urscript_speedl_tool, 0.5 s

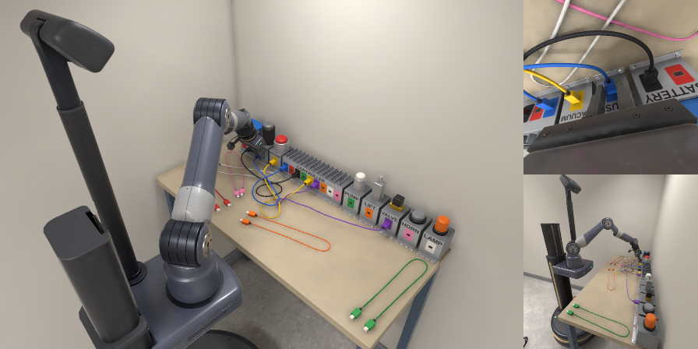R -32 887 1323, 30 90 30, -70 0 72, 23. Base. Camera 939, -2 60 80, 100 3 0

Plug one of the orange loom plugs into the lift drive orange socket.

speedl(in_tool([0.004, -0.004, -0.036, -0.01, 0.00, -0.03]), a=5)
rq_move(202)
set_base([0.000, 0.000, 0.000])
